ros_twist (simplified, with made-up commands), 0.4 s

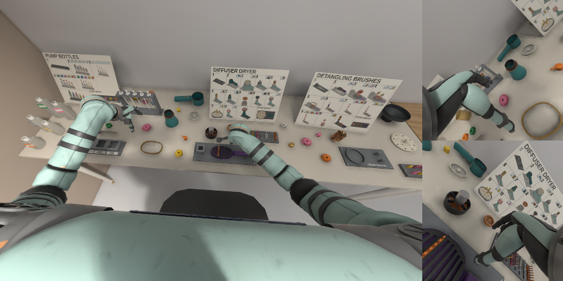R 470 -75 87, 0 -2 -100, 100 -3 0, 44, tips 13 0 105, 13 78 106, 5 37 62. L 455 381 202, -1 0 -100, -100 2 1, 81, tips 13 10 103, 18 -89 104, 3 -89 105. Base. Camera 68 6 722, 51 3 -86, 7 -100 0

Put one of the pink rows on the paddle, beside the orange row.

right_twist: {linear: {x: 0.131, y: -0.158, z: -0.045}, angular: {x: 0.03, y: -0.01, z: 0.02}}
right_gripper: {position: 0.044}
right_thumb: {thumb_x: 0.000, thumb_y: 0.000, thumb_z: 0.000}
right_index: {index_x: 0.000, index_y: 0.000, index_z: 0.000}
right_middle: {middle_x: 0.000, middle_y: 0.000, middle_z: 0.000}
left_twist: {linear: {x: 0.000, y: -0.001, z: 0.000}, angular: {x: 0.00, y: 0.00, z: 0.00}}
left_gripper: {position: 0.081}
left_thumb: {thumb_x: 0.000, thumb_y: 0.000, thumb_z: 0.000}
left_index: {index_x: 0.000, index_y: 0.000, index_z: 0.000}
left_middle: {middle_x: 0.000, middle_y: 0.000, middle_z: 0.000}
cmd_vel: {linear: {x: 0.000, y: 0.000}, angular: {z: 0.000}}
